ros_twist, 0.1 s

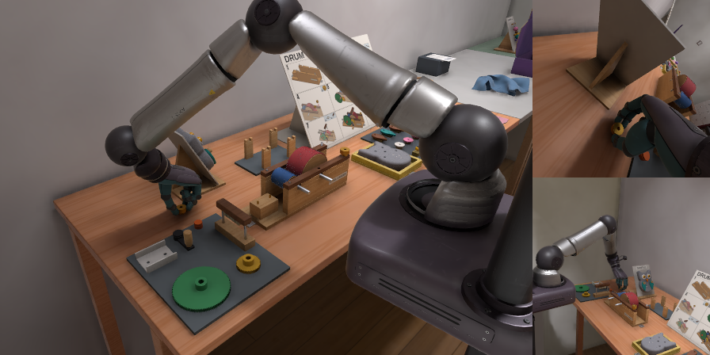R 590 123 13, -1 0 -100, 0 -100 0, 18, tips 15 30 124, 24 64 125, 6 62 125, -10 40 65, -21 39 59. Base. Camera -58 584 556, 55 -66 -52, -77 -64 0

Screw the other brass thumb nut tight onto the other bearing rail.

twist: {linear: {x: -0.047, y: -0.105, z: 0.104}, angular: {x: 0.03, y: -0.17, z: 0.26}}
gripper: {position: 0.002}
thumb: {thumb_x: 0.000, thumb_y: 0.000, thumb_z: 0.000}
index: {index_x: -0.005, index_y: -0.010, index_z: 0.005}
middle: {middle_x: 0.000, middle_y: 0.000, middle_z: 0.000}
ring: {ring_x: 0.000, ring_y: 0.000, ring_z: 0.000}
little: {little_x: 0.002, little_y: 0.003, little_z: -0.015}
cmd_vel: {linear: {x: 0.000, y: 0.000}, angular: {z: 0.00}}
